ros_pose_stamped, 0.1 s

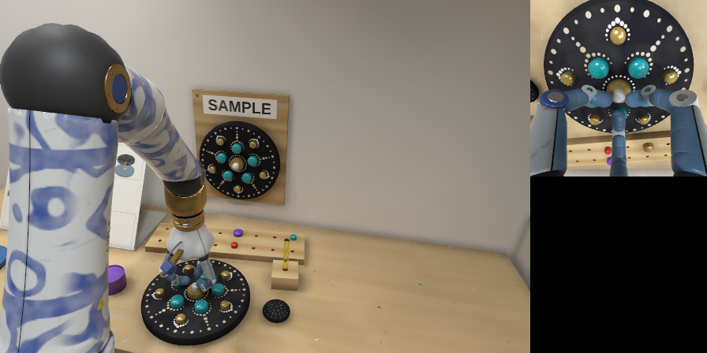R 409 90 856, 1 0 -100, 34 94 1, 20, tips 0 -18 132, 16 9 132, -15 9 132. Base. Camera -44 -263 1377, 82 36 -44, 41 -91 1
pose: {position: {x: 0.4086, y: 0.0899, z: 0.8558}, orientation: {x: 0.171, y: 0.985, z: 0.003, w: 0.007}}
gripper: {position: 0.0196}
thumb: {thumb_x: 0.0000, thumb_y: -0.0178, thumb_z: 0.1316}
index: {index_x: 0.0157, index_y: 0.0091, index_z: 0.1316}
middle: {middle_x: -0.0150, middle_y: 0.0090, middle_z: 0.1316}
base: {forward: 0.0000, left: 0.0000, turn_left: 0.000}

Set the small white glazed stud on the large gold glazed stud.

pose: {position: {x: 0.3980, y: 0.0873, z: 0.8877}, orientation: {x: 0.171, y: 0.984, z: 0.021, w: 0.050}}
gripper: {position: 0.0213}
thumb: {thumb_x: 0.0000, thumb_y: -0.0186, thumb_z: 0.1324}
index: {index_x: 0.0164, index_y: 0.0089, index_z: 0.1326}
middle: {middle_x: -0.0166, middle_y: 0.0096, middle_z: 0.1325}
